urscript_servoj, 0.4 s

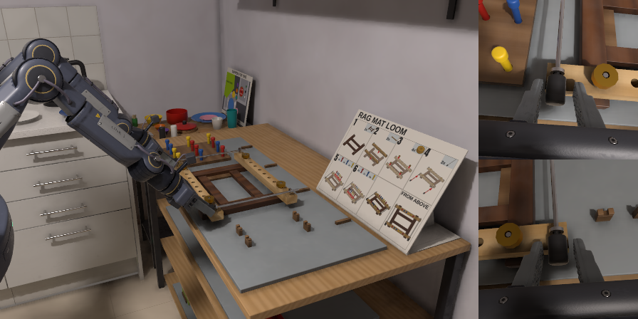R joints -34 64 -39 87 -32 -4 52, 682 -106 71, 70 0 -71, 0 -100 0, 35. L joints -1 50 -16 88 -15 -6 3, 682 275 70, 71 0 -70, 0 -100 1, 35. Torso joints 513. Base. Camera 355 -1102 645, 36 85 -38, 92 -40 -1
servoj([-0.5975, 1.1217, -0.6809, 1.5142, -0.5546, -0.0664, 0.8992]) # right
rq_move(175) # right
servoj([-0.0089, 0.8790, -0.2773, 1.5382, -0.2684, -0.1023, 0.0610]) # left
rq_move(174) # left
set_torso([0.513])
set_base([0.000, 0.000, 0.0000])

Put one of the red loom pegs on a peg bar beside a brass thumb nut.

servoj([-0.6203, 1.0964, -0.6913, 1.5471, -0.5525, -0.0670, 0.8967]) # right
servoj([-0.0197, 0.8434, -0.2832, 1.5731, -0.2684, -0.1008, 0.0586]) # left
rq_move(175) # left
set_base([0.000, 0.000, -0.0001])
